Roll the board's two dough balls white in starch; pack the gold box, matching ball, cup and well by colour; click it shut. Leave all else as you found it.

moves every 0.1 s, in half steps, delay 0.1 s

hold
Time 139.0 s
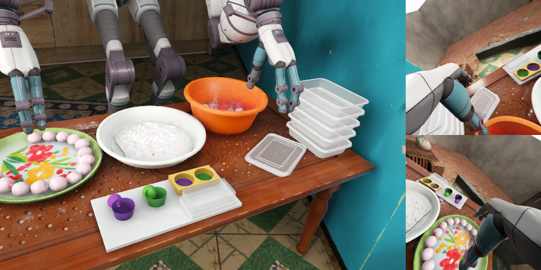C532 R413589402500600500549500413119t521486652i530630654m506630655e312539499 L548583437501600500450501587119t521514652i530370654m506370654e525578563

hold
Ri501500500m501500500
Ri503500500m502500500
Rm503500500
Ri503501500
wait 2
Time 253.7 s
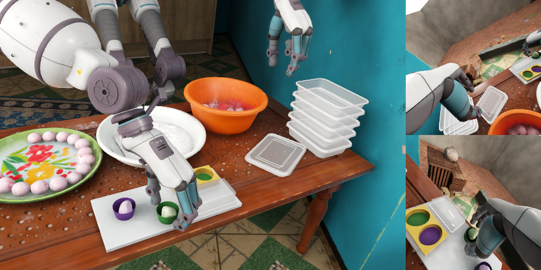C532 R492618364500600500575500434056t521520653i534596654m509596655e377524431 L555565445500600500451500587028t521475653i522409655m509446593e601512569

R501500499499500501500t500510500i500490500
Rt500504500i500495500m500495500
R500500500t500503500i500496500m500495500
Rt500499500i500499500m500499500
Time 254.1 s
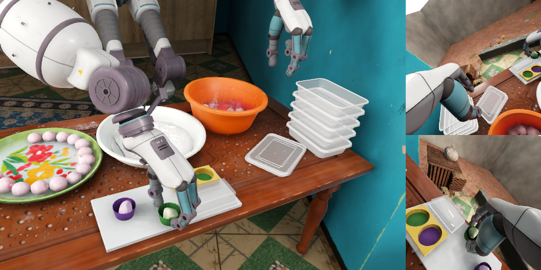C532 R492618364500600500575500434041t521527653i534588655m509589655e377524431 L555565445500600500451500587028t521475653i522409655m509446593e601512569

hold
Rt500502500i500499500m500499500
R500496500
R500476500500496500500e491482492
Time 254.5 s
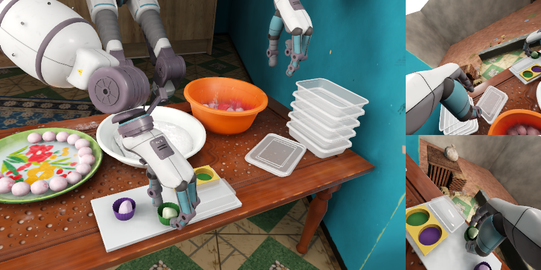C532 R492618364499600500575500434041t521526653i534587655m509588655e377524431 L555565445500600500451500587028t521475653i522409655m509446593e601512569

R501454501500490500500t500503500i500498500e485470486
R509440517500480500500m500498499e483464484
R521442536501470499500e487464485
R533462556503466500500
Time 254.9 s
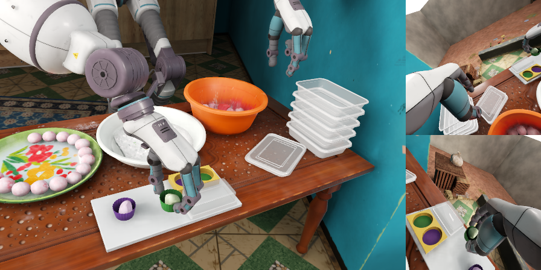C532 R493608367500600499582500443040t521527653i534587655m509587655e374519429 L555565445500600500451500587028t521475653i522409655m509446593e601512569

R540486571501464501500
R545502581501464501500
R547500578501464499500
R545500575501464499500e522498494
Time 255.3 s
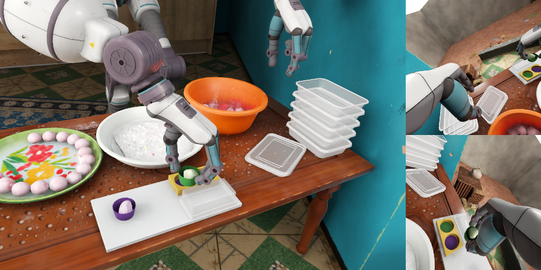C532 R502605381499600499594500466039t521527653i534587655m509587654e375516428 L555565445500600500451500587028t521475653i522409655m509446593e601512569

R542502572501464499500
R531512551503466500500
R519526532503470500500
R509520514501480499500
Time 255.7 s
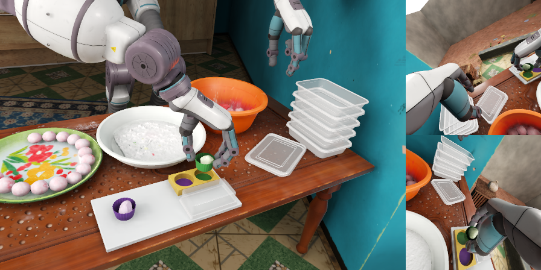C532 R509607395500600500600500491039t521527653i534587655m509587654e380516427 L555565445500600500451500587028t521475653i522409655m509446593e601512569

R503510506
R500502500500498500500
hold
R500500500
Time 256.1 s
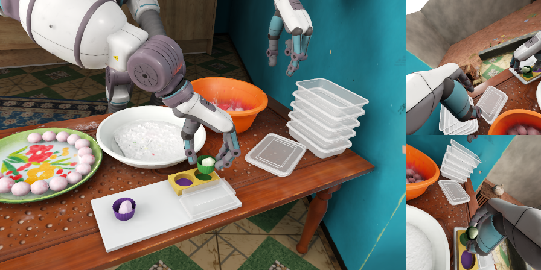C532 R510609396501600500600499498039t521527653i534587655m509587654e382518427 L555565445500600500451500587028t521475653i522409655m509446593e601512569

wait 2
R497512500
R496524502
R496530502
R497524500
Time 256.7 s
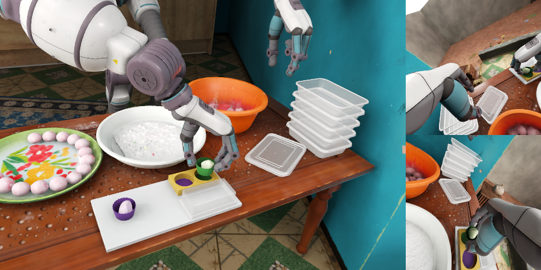C532 R510612396500600500600500498039t521527653i534587655m509587654e382519428 L555565445500600500451500587028t521475653i522409655m509446593e601512569

R499516501
hold
hold
hold
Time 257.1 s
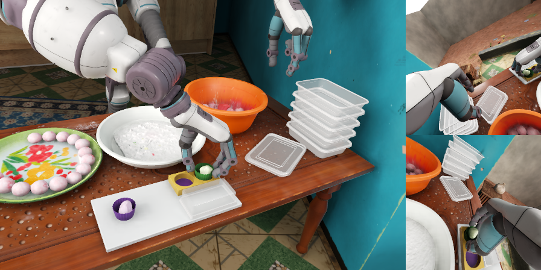C532 R509615396500600500600500498039t521527653i534587655m509587654e383521429 L555565445500600500451500587028t521475653i522409655m509446593e601512569

R501500499501500501500t501501500m500499500
Rt499500500i500499500m500499500
Rt500499500i500501500m500501500
R500500500
R500494500t500499500i500502500m500502500
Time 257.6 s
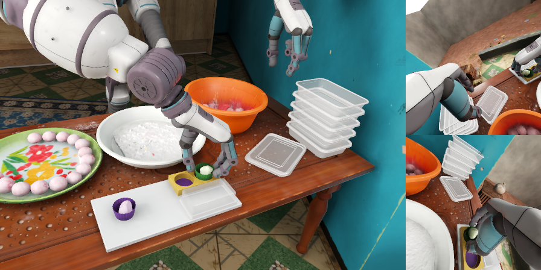C532 R510615396500600501600500498041t521526654i534587655m509587655e383521429 L555565445500600500451500587028t521475653i522409655m509446593e601512569

R500486500t500499500i500502500m500502500e498486493
R500476500t500497500i500503500m500503500
R500470500t500499500i500503500
R500480500
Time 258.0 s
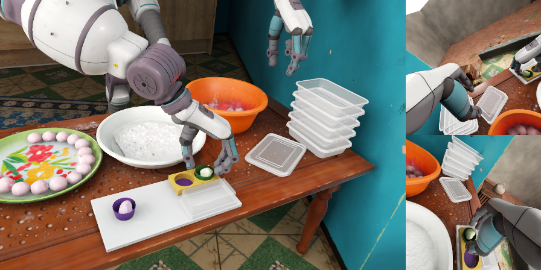C532 R510612396500600500600500498045t521524654i534589655m509589655e383519427 L555565445500600500451500587028t521475653i522409655m509446593e601512569

R500492500
hold
hold
R481490485m500501500
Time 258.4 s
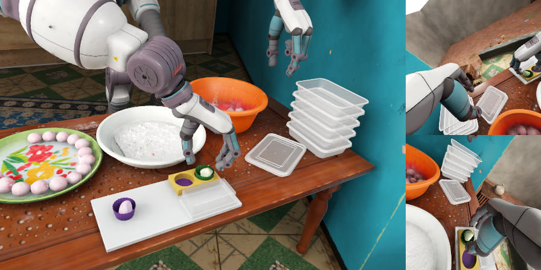C532 R510610396500600500600500498047t521524654i534591655m509591655e382518427 L555565445500600500451500587028t521475653i522409655m509446593e601512569

R461482469499502501500t500497500i499504500m500505500
R439484451500506500500t500496500i499505500m500505500
R426494444500506500500e453486503
R418500436500504500500e452486504
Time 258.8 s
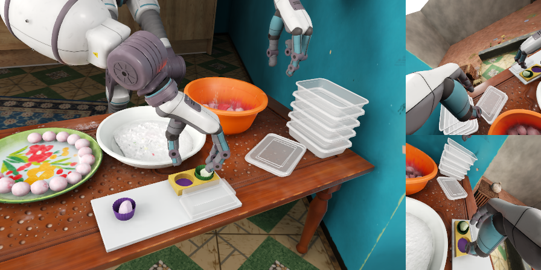C532 R500607389500600500600500495054t521521654i533595655m509595655e377516427 L555565445500600500451500587028t521475653i522409655m509446593e601512569

R419500434500504500500e456488505
R418500436500504500500e461490507
R420500439500504500500e465492508
R428500443500506500500e471494508
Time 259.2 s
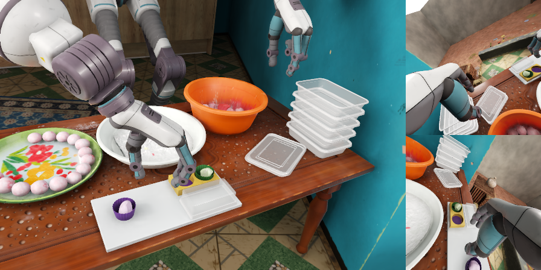C532 R483607375500600500600500492055t521520654i533596655m509596655e367513428 L555565445500600500451500587028t521475653i522409655m509446593e601512569

R438504449500506500500e478498506
R454514465499504501500
R471520478499504501500
R488516489
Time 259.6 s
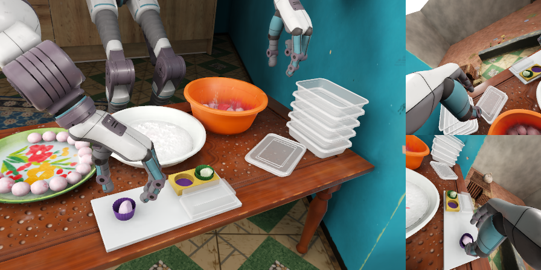C532 R470609365500600500599500489055t521520654i533596655m509596655e362513430 L555565445500600500451500587028t521475653i522409655m509446593e601512569

R494508495
hold
hold
hold
R500518500
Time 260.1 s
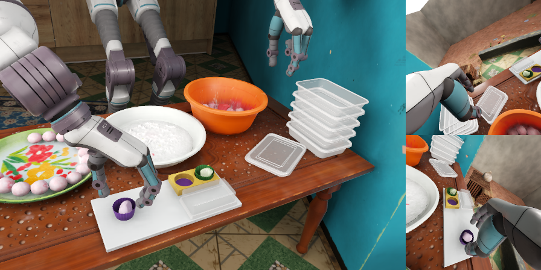C532 R469610364500600500599500488055t521520654i533596655m509596655e362514430 L555565445500600500451500587028t521475653i522409655m509446593e601512569

R501534501501502499500
R500538503
R499528499
R500516500
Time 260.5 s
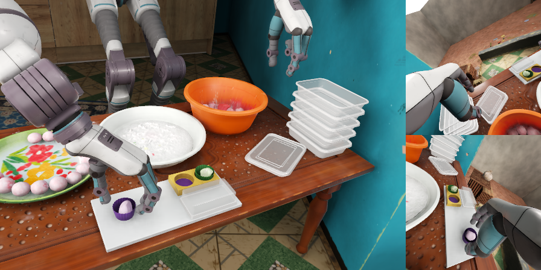C532 R469616365500600500599500487055t521520654i533596655m509596655e364517431 L555565445500600500451500587028t521475653i522409655m509446593e601512569

R501508501
hold
hold
hold
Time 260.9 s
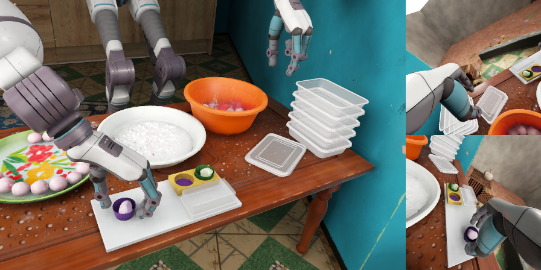C532 R469618365500600500599500487055t521520654i533596655m509596655e365518432 L555565445500600500451500587028t521475653i522409655m509446593e601512569

R501500499t501506500i500496500m500496500
R503500500t501507500i500492500m500493500
Ri500494500m500495500
Rt500505500i500494500m500495500
Rt500504500i500495500m500495500
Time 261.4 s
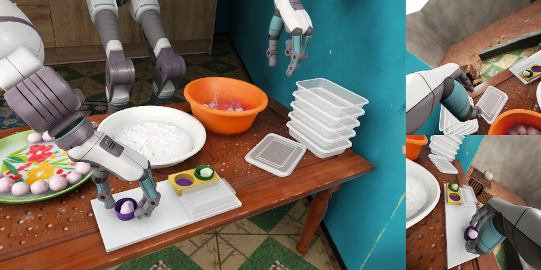C532 R470618365500600500599500487043t522527654i533589655m509590655e365519432 L555565445500600500451500587028t521475653i522409655m509446593e601512569

Rt500502499i500498499m500498499
hold
hold
R500484500t500502500i500498500
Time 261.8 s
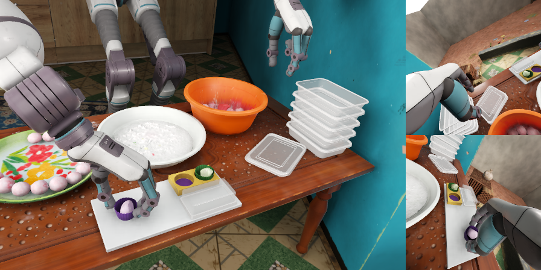C532 R470618365500600500599500487040t522528653i533588654m509588654e365519432 L555565445500600500451500587028t521475653i522409655m509446593e601512569

R500468500500504500500e484476493
R503450503500516500500e473460491
R509444508500528500500
R525454521500534500500
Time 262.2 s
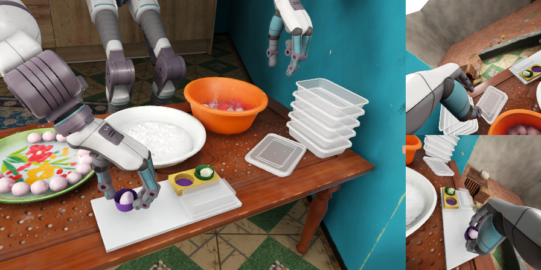C532 R470611365500600500598500479039t522528653i534587655m509588654e362514430 L555565445500600500451500587028t521475653i522409655m509446593e601512569

R541474536500536500500m500499500
R552490544500536500500
R554496545500534500500
R552500547500534500500t500502500i500499500
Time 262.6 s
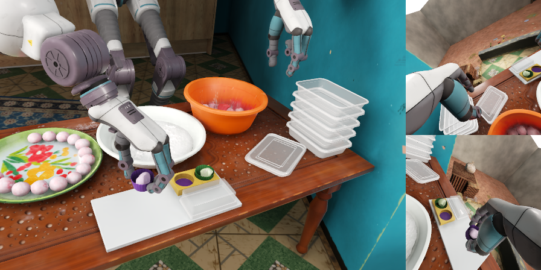C532 R479605373500600500589500454038t522529653i533586654m509588654e359509429 L555565445500600500451500587028t521475653i522409655m509446593e601512569

R554500545499536499500
R554500545499536499500m500499500
R552500544500536500500i500499500
R548502540499536501500m500498500e540542510
